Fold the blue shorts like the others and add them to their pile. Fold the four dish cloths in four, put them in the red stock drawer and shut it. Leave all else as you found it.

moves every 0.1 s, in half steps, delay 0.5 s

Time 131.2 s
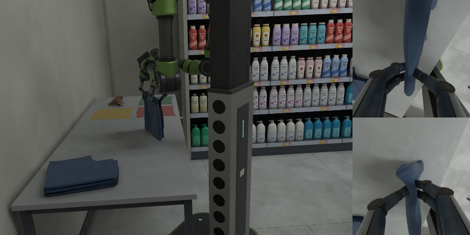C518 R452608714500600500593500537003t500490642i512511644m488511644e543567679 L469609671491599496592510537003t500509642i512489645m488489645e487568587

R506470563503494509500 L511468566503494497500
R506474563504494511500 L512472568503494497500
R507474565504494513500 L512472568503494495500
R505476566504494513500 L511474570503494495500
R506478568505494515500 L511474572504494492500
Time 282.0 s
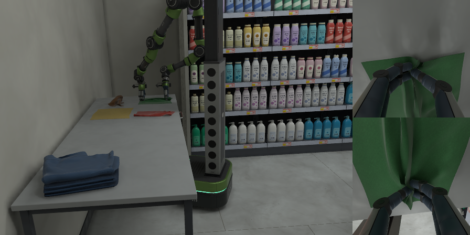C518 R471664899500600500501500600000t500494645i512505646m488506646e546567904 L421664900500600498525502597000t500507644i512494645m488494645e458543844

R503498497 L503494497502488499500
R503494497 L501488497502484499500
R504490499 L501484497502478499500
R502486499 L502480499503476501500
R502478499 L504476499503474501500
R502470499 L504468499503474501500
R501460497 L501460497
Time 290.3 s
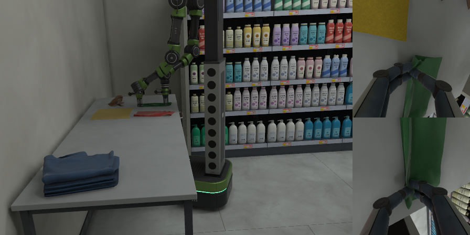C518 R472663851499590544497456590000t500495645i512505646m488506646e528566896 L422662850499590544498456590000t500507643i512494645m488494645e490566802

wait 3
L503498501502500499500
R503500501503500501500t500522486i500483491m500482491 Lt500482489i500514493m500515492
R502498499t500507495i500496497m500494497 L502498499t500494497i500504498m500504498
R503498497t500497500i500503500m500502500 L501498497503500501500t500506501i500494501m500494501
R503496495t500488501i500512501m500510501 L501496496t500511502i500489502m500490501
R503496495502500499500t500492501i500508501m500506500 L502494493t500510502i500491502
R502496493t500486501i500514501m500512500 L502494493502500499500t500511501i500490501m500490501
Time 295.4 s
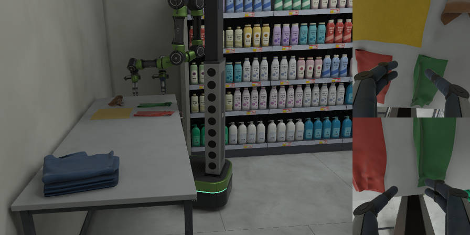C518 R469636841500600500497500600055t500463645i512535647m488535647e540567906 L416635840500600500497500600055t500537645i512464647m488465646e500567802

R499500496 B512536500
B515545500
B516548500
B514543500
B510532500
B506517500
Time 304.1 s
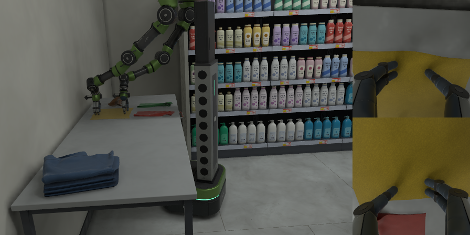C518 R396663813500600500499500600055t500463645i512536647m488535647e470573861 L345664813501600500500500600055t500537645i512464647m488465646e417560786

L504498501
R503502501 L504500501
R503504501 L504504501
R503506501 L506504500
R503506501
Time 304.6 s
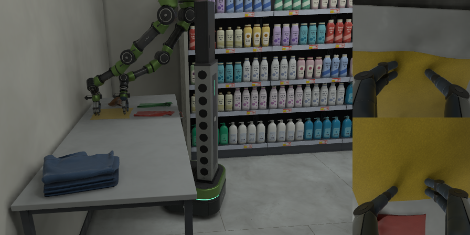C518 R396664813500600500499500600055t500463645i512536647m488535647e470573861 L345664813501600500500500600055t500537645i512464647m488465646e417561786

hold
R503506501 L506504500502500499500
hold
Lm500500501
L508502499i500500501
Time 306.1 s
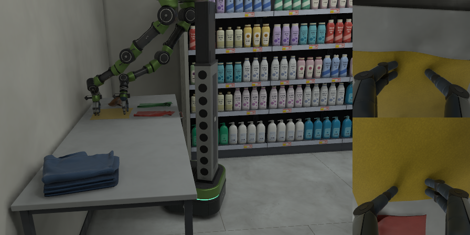C518 R396664813500600500499500600055t500464645i512536646m488536646e469573860 L345664813500600499499501600055t500537645i512465646m488465647e416559787

Rt500503500i500496500m500496500 Lt500496500i500504500m500504500
Rt500505500i500495500m500495500 L508502499500500500500t500495500i500505500m500505500
R503506501
Rt500505500i500495500m500495500 Lt500495500i500505500m500505500
R504506501t500505500i500495500m500495500 Lt500495500i500505500m500505500
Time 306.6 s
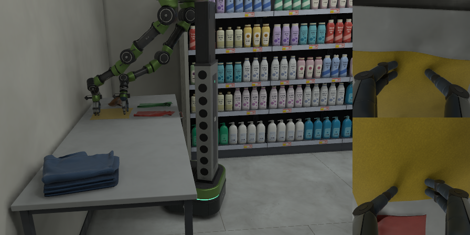C518 R396664813500600500499500600055t500463645i512535646m488535646e469573861 L345664813500600498499502600055t500536645i512464647m488464647e415558787

L508504497i500505500m500505500
Rt500505500i500495500m500495500 Lt500495500i500505500m500505500
Rt500504500i500495500m500496500 Li500505500m500505500
Rt500504500m500496500 Lt500495500i500505500m500505500
Rt500504500i500496500m500496500 Li500505500m500505500
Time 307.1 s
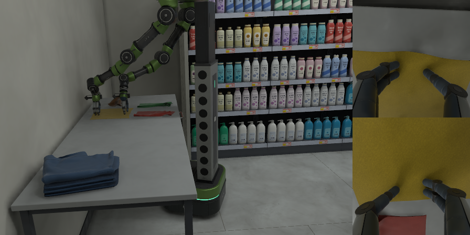C518 R396664813500600500499500600045t500468645i512530646m488530646e469573860 L345664813500600498499502600046t500532645i512469647m488470647e417560787

Rt500504500i500496500m500496500 Lt500496500i500505500m500505500
Rt500504500i500496500m500496500 Lt500496500i500505500m500505500
Rt500504500i500496500m500496500 Lt500496500i500504500m500505500
Rt500504500i500496500m500496500 Lt500496500i500504500m500505500
Rt500504501i500496501m500496501 Lt500496500i500504500m500505500
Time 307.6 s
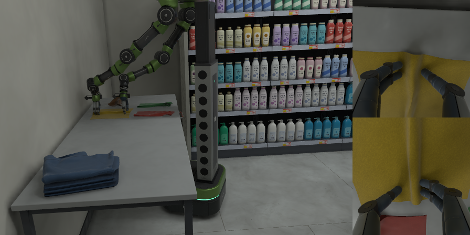C518 R396664813500600500499500600034t500473645i512524646m488525646e469573860 L345664813500600498499502600035t500528645i512475646m488476647e416559787

Rt500504501i500496501 Lt500496500i500504500m500505500
Rt500504500i500496500m500496500 Lt500496500i500504500m500505500
Rt500505500i500495500m500495500 Lt500496500i500504500m500504500
Rt500505500i500495500m500495500 Lt500496500i500504500m500504500
Ri500495500m500496500 Lt500496500m500504500
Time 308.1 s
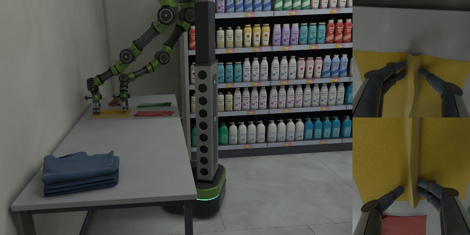C518 R396664813500600500499500600023t500479645i512519646m488519646e469573860 L345664813500600499499501600025t500525645i512482646m488482646e416559787

Rt500504500i500495500m500496500 Lt500496500i500504500m500504500
Rt500504500i500495500m500496500 Lt500496500m500504500
Rt500504500i500495500m500496500 Lt500496501i500503501m500504501
Rt500504500i500496500m500496500 L510504499t500496501i500503501m500504501
Rt500503501i500496501m500496501 Lt500496500i500504500m500504500
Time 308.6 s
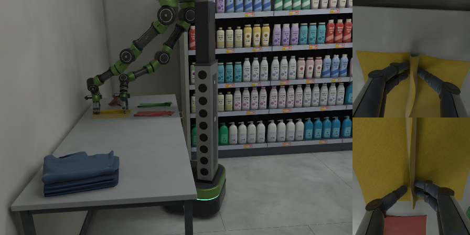C518 R396664813500600500499500600011t500485645i512513646m488513646e469573860 L345664813500600499499501600015t500520645i512487646m488488646e416559787

Rt500504500i500496500m500496500 L510506499t500495500i500505500m500505500
Rt500499500i500495500m500495500 Lt500495500i500505500m500505500
Ri500494500m500494500 Lt500495500m500505500
Ri500498500 Lt500495500i500504500
R505506503m500497500 L506506498t500494500i500505500
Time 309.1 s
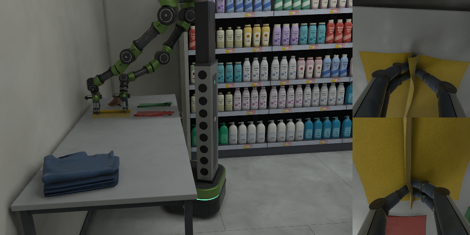C518 R396664813500600500499500600001t500490645i512508647m488508646e469573860 L345664813500600499499501600006t500516646i512492646m488494647e417560787

Rt500513495i500491496m500492496 L506504498t500493497i500505498m500506497
Rt500523489i500483491m500485491 Lt500482491i500514493m500515493
Rt500530483i500477487m500479487 Lt500472483i500521487m500523487
Lt500469482i500523487m500525486
L508502497
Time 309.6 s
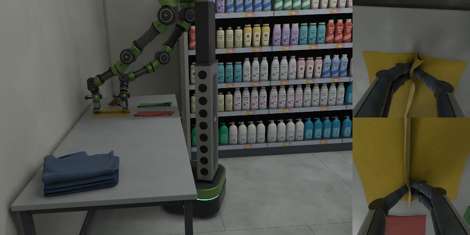C518 R396664813500600500499500600000t500487646i512505647m488504647e469573860 L345664813500600499500501600000t500513646i512496647m488497647e416559787

R507506502
hold
L506502498i500521488
hold
hold
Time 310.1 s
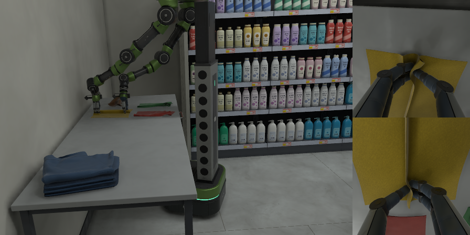C518 R396664813500600500499500600000t500490645i512504646m488503646e469573861 L345664813500600498500502600000t500512645i512498646m488498647e416560787

Le486482503
hold
hold
hold
hold
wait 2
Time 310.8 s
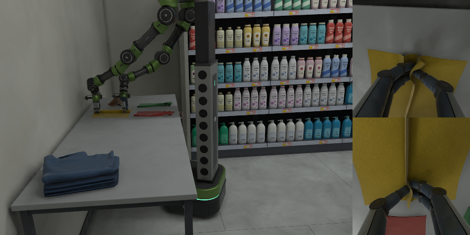C518 R396664813500600500499500600000t500490645i512504646m488503646e469572860 L345664813500600498500502600000t500511645i512498646m488499647e416559787

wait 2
R507502502 L506498498
R507496502 L506492498
R507488502 L506484500
R509478501 L506474500t500471483
R509468501 L506462500501500502500
R511460501 L508456499
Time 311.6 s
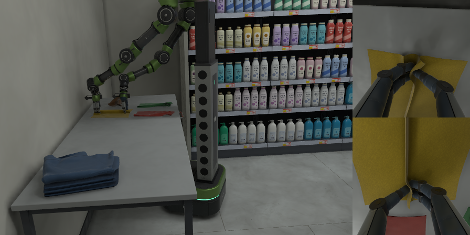C518 R396664813500600500499500600000t500490645i512504646m488503646e469572860 L345664813500600498500502600000t500511645i512498646m488499647e416559787

R509456501 L508452499503498501500
R509458503 L506452500
R507460502 L504458501
R507466502 L503462501
R507472502 L503470501501500502500
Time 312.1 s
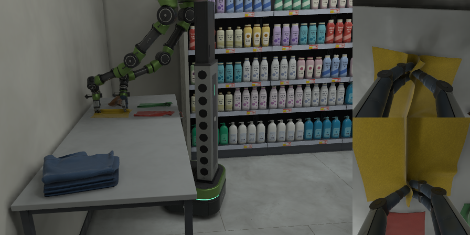C518 R396660813500600500499500600000t500490645i512504646m488503646e472575862 L346660813500600498500502600000t500510645i512498646m488499647e425568786

R507480502 L503476501
R507486502 L503484501
L502490499
hold
hold
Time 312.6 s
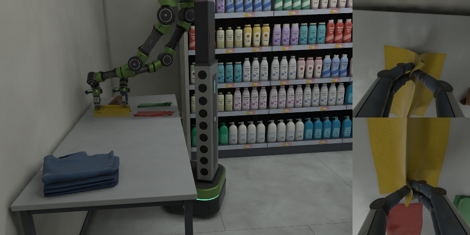C518 R397652813500600500499500600000t500490645i512504646m488503646e475577863 L347652813500600499499501600000t500510645i512498646m488500647e430572785

R504500501
hold
hold
R504494501 L501492502
R504484501e497482499 L501480502e492480501
R504466501e497464499 L501464502e492462501
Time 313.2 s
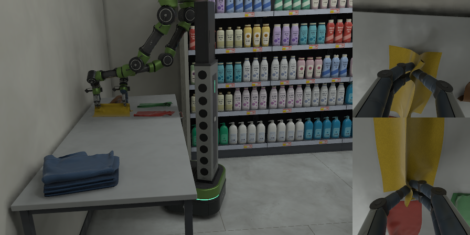C518 R397651813500600500499500600000t500490645i512504646m488503646e476577863 L347650812500600500499500600000t500510645i512498646m488500647e431573785

R504448501e497450499 L501446502e494446500
R506434500e500444500 L501432502e496442499
R506432500e500444500 L501430502e496440499
R506436500e498442501 L501432502e494440500
R504440501e497442499 L501436502e494438500
R504442501e496442499 L500438500e494438500
R504444501e496442499 L500440500e492438501
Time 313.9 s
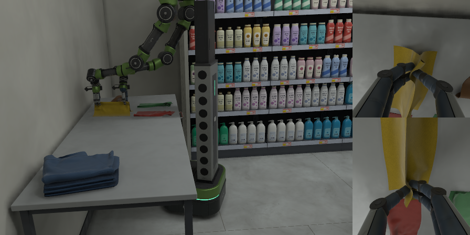C518 R397645813500600500499500600000t500491645i512503646m488503646e476571863 L347645813500600500499500600000t500510645i512498646m488500646e431567785

R505452503e496442499 L500448500e490438501
R507466502e493450498 L501462502e488444502
hold
hold
R504498501
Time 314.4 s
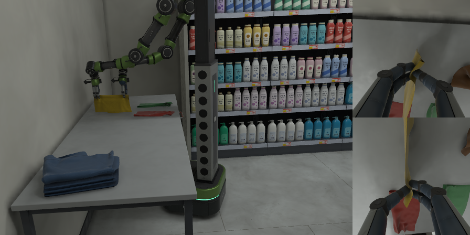C518 R397632813500600500499500600000t500491645i512503646m488503646e476559863 L347632813500600500499500600000t500510645i512498646m488500647e432555784

hold
hold
hold
hold
hold
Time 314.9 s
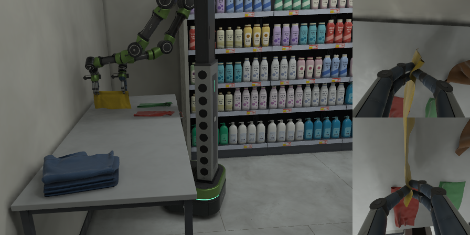C518 R397627813500600500499500600000t500491645i512503646m488503646e476553863 L347627813500600500499500600000t500510645i512498646m488500647e431549785

hold
hold
hold
hold
hold
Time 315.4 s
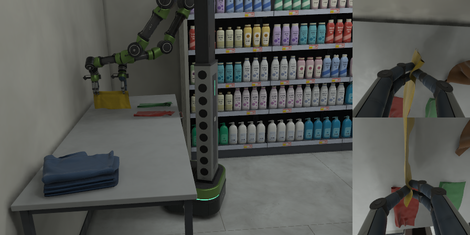C518 R397627813500600500499500600000t500491645i512503646m488503646e476553863 L347627813500600500499500600000t500510645i512498646m488500647e431549785

hold
hold
hold
hold
B497505500
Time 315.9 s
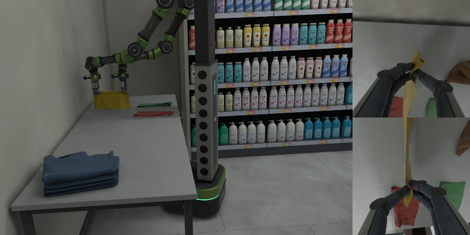C518 R397627813500600500499500600000t500491645i512503646m488503646e476553863 L347627813500600500499500600000t500510645i512498646m488500647e431549785

B492512500
B487521500
B483529500
B478536500
B474542500
Rt500526484 B470547500
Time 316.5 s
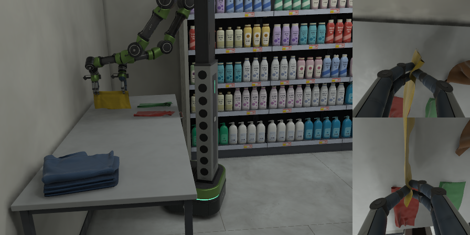C518 R397627813500600500499500600000t500491645i512503646m488503646e476553861 L347627812500600499499501600000t500510645i512498646m488500647e432549782

B468552500
B466555500
B465557500
B464558500
B464559500
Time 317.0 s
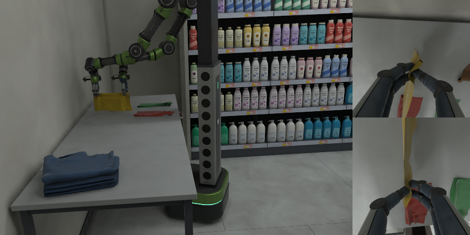C518 R403627791500600500499500600000t500491645i512503646m488503646e482553837 L353627790500600499499501600000t500510645i512498646m488500646e437549759

B465557500
B466555500
B468551501
B471546500
B475540500
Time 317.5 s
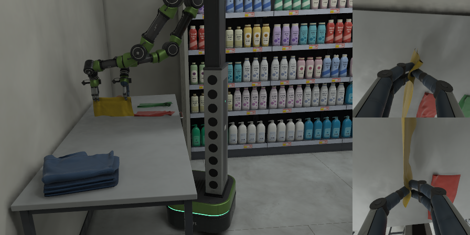C518 R411627756500600500499500600000t500491644i512503646m488503646e490553802 L361627755500600500499500600000t500510645i512498646m488500646e446549723

B479535500
L499496504500500500500 B483528500
B488520500
B493511500
hold
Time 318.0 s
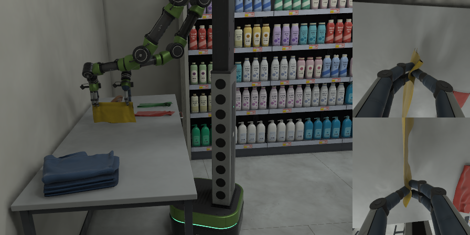C518 R418627723500600501499499600000t500491644i512503646m488503646e497553771 L369626722500600500499500600000t500510645i512498646m488500646e453549693

hold
hold
hold
hold
L501496496
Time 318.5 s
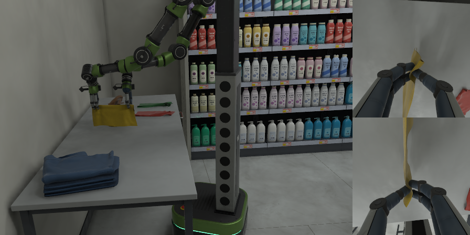C518 R421627710500600501499499600000t500491644i512503646m488503646e500553761 L371626709500600500499500600000t500510645i512498646m488500647e455549682

hold
hold
hold
hold
hold
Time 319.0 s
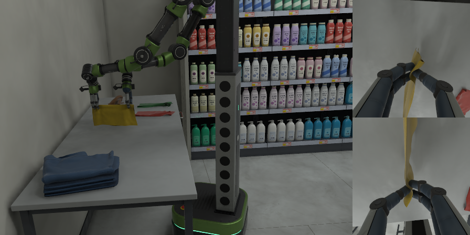C518 R421627711500600500499500600000t500491644i512503646m488503646e500553761 L371626710500600500499500600000t500510645i512498646m488500647e455549682

hold
hold
R503498501500500500500 L504498501500500500500
R503498501 L503498501
hold
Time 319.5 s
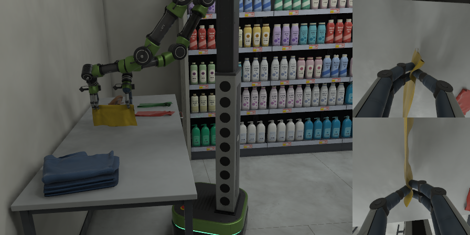C518 R421627711500600500499500600000t500491644i512503646m488503646e500553761 L371627710500600500499500600000t500510645i512498646m488500647e455549682

L501496502
hold
hold
hold
hold
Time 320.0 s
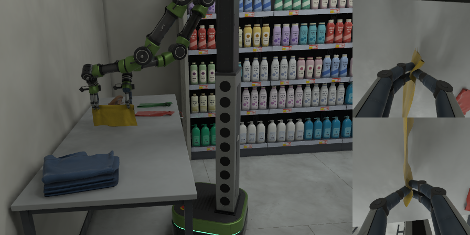C518 R421627711500600500499500600000t500491644i512503646m488503646e500553761 L372627710501600500499500600000t500510645i512498646m488500646e455549682

hold
hold
hold
hold
hold
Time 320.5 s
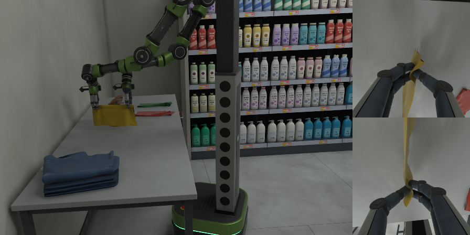C518 R421627711500600500500500600000t500491644i512503646m488503646e500553761 L372627710501600500499500600000t500510645i512498646m488500646e455549682

hold
hold
hold
hold
hold
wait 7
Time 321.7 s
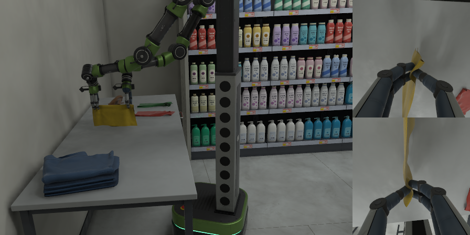C518 R421627711500600500500500600000t500491644i512503646m488503646e500553761 L372627710501600500499500600000t500510645i512498646m488500646e455549682

R506498500 L503496501
R512498498 L508496497
R521498493 L516496492
R532500487 L528496484
R542500482500498500500 L537496479501498502500
